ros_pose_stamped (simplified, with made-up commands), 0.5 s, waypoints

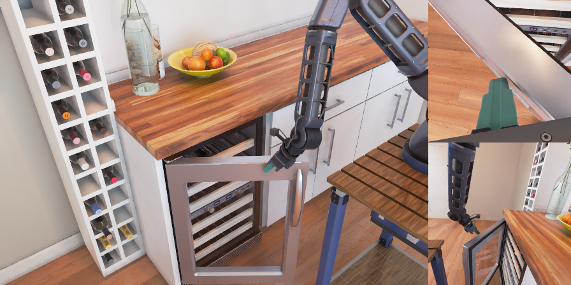R 500 378 810, 55 21 -81, 35 -94 0, 0. Camera -268 1138 1651, 68 -47 -56, -59 -81 -4
pose: {position: {x: 0.5003, y: 0.3779, z: 0.8101}, orientation: {x: -0.936, y: -0.170, z: -0.304, w: 0.057}}
gripper: {position: 0.0000}

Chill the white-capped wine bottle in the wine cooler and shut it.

pose: {position: {x: 0.5885, y: 0.3207, z: 0.8097}, orientation: {x: -0.935, y: -0.123, z: -0.331, w: 0.044}}
